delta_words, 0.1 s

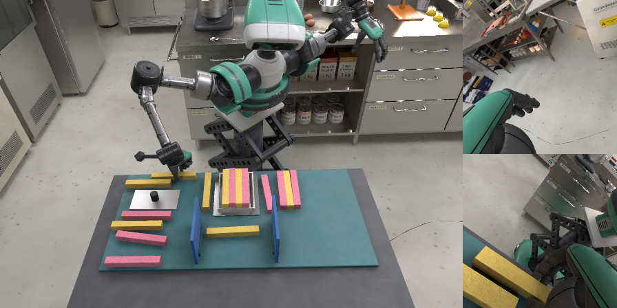R -234 902 917, 0 100 0, 1 0 100, 22, tips 15 28 124, 23 65 126, 6 65 125, -10 40 66, -21 39 60. L 508 683 1340, 0 100 0, -66 0 75, 96, tips 15 12 123, 21 -106 124, 4 -106 125, -13 -107 122, -28 -104 102. Base. Camera 933, -3 66 75, 100 5 0

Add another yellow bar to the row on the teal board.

R right 0 close 7t500503500i500495500m500497500r500500500l500500500 L right 0 B500500500
